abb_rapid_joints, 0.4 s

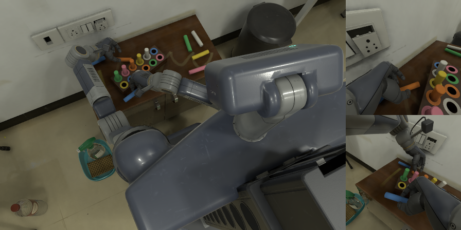R joints -22 15 -27 92 -5 -65 47, 420 129 457, -5 33 -94, 98 18 2, 5, tips 15 32 125, 15 61 126, 7 45 64, -10 42 57, -22 41 51. L joints 12 42 -10 46 51 -70 -29, 616 124 442, -21 -46 -86, -91 42 0, 17, tips 15 -25 124, 15 -70 126, 7 -44 74, -10 -41 66, -22 -39 59. Torso joints 222. Base. Camera -32 219 1479, 28 -17 -95, -43 -90 4
T_ROB_R: MoveAbsJ [-22.4,15.1,-26.8,91.8,-4.9,-64.6,47.3], vmax, fine, tool0;
T_ROB_R: g_MoveTo 5.3;
T_ROB_R: Set_thumb [14.8,32.4,124.6];
T_ROB_R: Set_index [15.4,60.6,125.6];
T_ROB_R: Set_middle [6.8,44.8,63.8];
T_ROB_R: Set_ring [-9.7,42.2,56.9];
T_ROB_R: Set_little [-21.8,41.0,51.4];
T_ROB_L: MoveAbsJ [12.3,42.1,-9.8,46.0,50.6,-69.7,-29.4], vmax, fine, tool0;
T_ROB_L: g_MoveTo 16.8;
T_ROB_L: Set_thumb [15.2,-24.7,124.2];
T_ROB_L: Set_index [14.9,-69.5,125.6];
T_ROB_L: Set_middle [6.6,-43.5,74.4];
T_ROB_L: Set_ring [-10.1,-40.6,65.9];
T_ROB_L: Set_little [-21.8,-39.3,59.1];
Set_torso [222.3];
Set_base [0.0,0.0,0.0];

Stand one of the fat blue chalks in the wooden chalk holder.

T_ROB_R: MoveAbsJ [-13.6,22.9,-32.1,93.6,5.8,-75.4,11.6], vmax, fine, tool0;
T_ROB_R: g_MoveTo 0.0;
T_ROB_R: Set_thumb [15.9,41.3,121.8];
T_ROB_R: Set_index [16.3,52.1,122.9];
T_ROB_R: Set_middle [6.8,44.9,63.7];
T_ROB_R: Set_ring [-9.9,41.5,57.5];
T_ROB_R: Set_little [-21.1,40.3,51.9];
T_ROB_L: MoveAbsJ [12.3,42.1,-9.8,46.1,50.6,-69.8,-29.3], vmax, fine, tool0;
T_ROB_L: g_MoveTo 17.1;
T_ROB_L: Set_thumb [15.4,-24.9,124.2];
T_ROB_L: Set_index [15.1,-69.1,125.6];
T_ROB_L: Set_middle [6.6,-43.5,74.5];
T_ROB_L: Set_ring [-10.1,-40.6,66.1];
T_ROB_L: Set_little [-21.5,-39.3,59.2];
